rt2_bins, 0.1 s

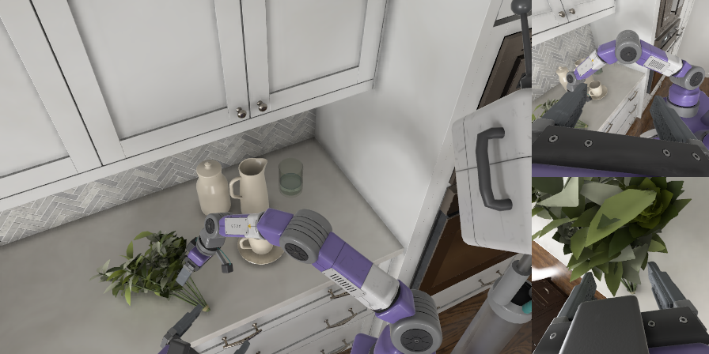R 655 -205 131, 43 29 -86, -11 -92 -37, 79. L 378 85 537, -13 -92 -36, -94 23 -25, 94. Camera 151 367 1304, 26 -63 -73, -94 -35 -4

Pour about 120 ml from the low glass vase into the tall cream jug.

0 124 125 137 128 128 128 39 128 128 128 128 128 128 0
